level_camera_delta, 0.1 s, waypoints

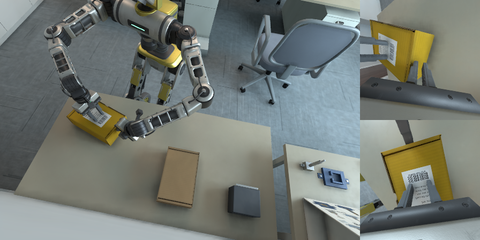R -326 819 441, 24 96 -16, -51 -2 -86, 35. L -215 845 379, -55 79 28, 68 62 -39, 12. Base. Camera 916, 8 88 47, 100 -9 0

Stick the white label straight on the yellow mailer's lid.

R515505493502499499501 L499500501501500500501 B500500500
